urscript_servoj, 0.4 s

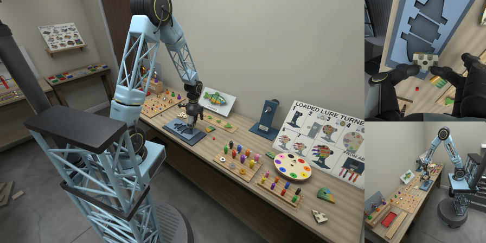R joints 13 25 -3 129 2 26 -20, 535 -129 68, 0 0 -100, 100 5 0, 24, tips 0 -25 158, 30 95 176, 0 22 160, -30 95 176. Torso joints 525. Base. Camera -332 -458 773, 73 35 -59, 40 -92 -4
servoj([0.2254, 0.4378, -0.0439, 2.2482, 0.0350, 0.4554, -0.3441])
rq_move(215)
set_thumb([0.000, -0.025, 0.158])
set_index([0.030, 0.095, 0.176])
set_middle([0.000, 0.022, 0.160])
set_ring([-0.030, 0.095, 0.176])
set_torso([0.525])
set_base([0.000, 0.000, 0.0000])

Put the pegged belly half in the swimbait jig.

servoj([0.0271, 0.4284, -0.1275, 2.3159, 0.1436, 0.4082, 0.0592])
rq_move(240)
set_thumb([0.000, -0.014, 0.152])
set_middle([0.000, 0.003, 0.150])
